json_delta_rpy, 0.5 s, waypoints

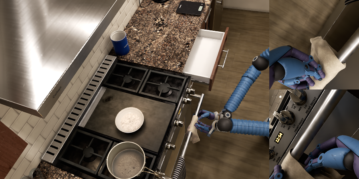R 946 -191 712, 92 33 23, 34 -94 -1, 0, tips 15 34 144, 23 49 142, 6 50 142, -10 46 138. L 974 -138 772, 48 -83 -29, 21 -21 96, 0, tips 14 -45 142, 24 -42 142, 6 -49 144, -10 -42 138. Camera 1418 565 2310, -9 -61 -79, -92 36 -17

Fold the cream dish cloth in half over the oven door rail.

{"right": {"position": {"x": -2.3, "y": -5.0, "z": -0.7}, "rotation": {"roll": -2.6, "pitch": 7.1, "yaw": -11.7}, "grip": 0.13, "thumb": {"thumb_x": 0.1, "thumb_y": -10.3, "thumb_z": 0.3}, "index": {"index_x": 0.0, "index_y": 9.7, "index_z": 0.0}, "middle": {"middle_x": 0.0, "middle_y": 9.9, "middle_z": 0.0}, "ring": {"ring_x": 0.0, "ring_y": 14.5, "ring_z": 0.0}}, "left": {"position": {"x": 0.5, "y": -0.7, "z": -1.0}, "rotation": {"roll": 0.0, "pitch": 0.1, "yaw": 0.0}, "thumb": {"thumb_x": 2.1, "thumb_y": -14.7, "thumb_z": -2.6}, "index": {"index_x": -3.3, "index_y": 7.1, "index_z": -2.9}, "middle": {"middle_x": -0.4, "middle_y": 8.5, "middle_z": -3.8}, "ring": {"ring_x": 0.0, "ring_y": 0.1, "ring_z": 0.0}}}
